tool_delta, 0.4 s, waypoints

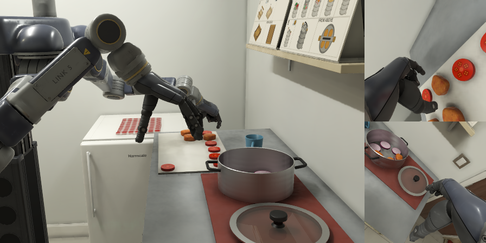R -35 219 739, 0 100 0, 98 0 22, 96, tips 15 -12 123, 21 106 124, 4 106 125, -13 107 122, -28 104 102. L 103 424 1541, -6 91 42, -99 0 -13, 47, tips 15 -4 124, 15 -89 125, 6 -44 74, -10 -40 66, -21 -39 59. Base. Camera 490, -1 25 97, 100 2 0

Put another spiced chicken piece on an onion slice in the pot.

R500500500t500500500 L518494536500500500490t500491500i500508500m500500500r500501500l500500500 B500500500
